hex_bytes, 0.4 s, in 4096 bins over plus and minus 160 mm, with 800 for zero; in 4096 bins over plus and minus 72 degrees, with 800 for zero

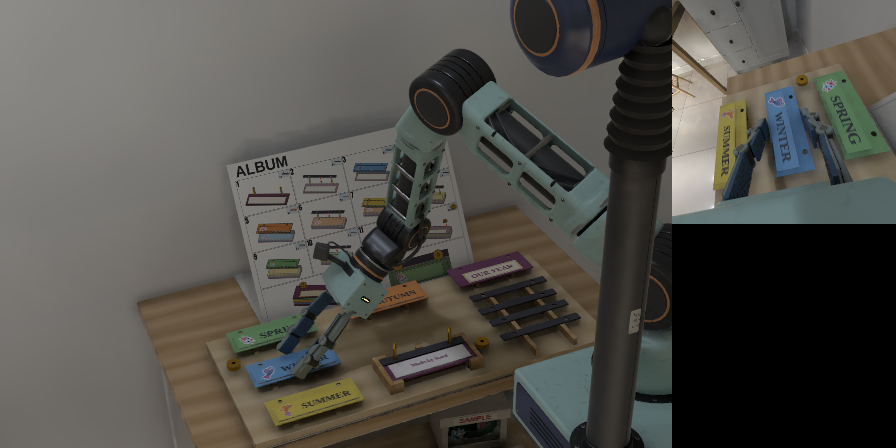R -120 1159 1454, -65 71 -26, -37 1 93, 56. Base. Camera 1214, -3 53 85, 100 5 0

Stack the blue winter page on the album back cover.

9087D365F800800800A83800800800
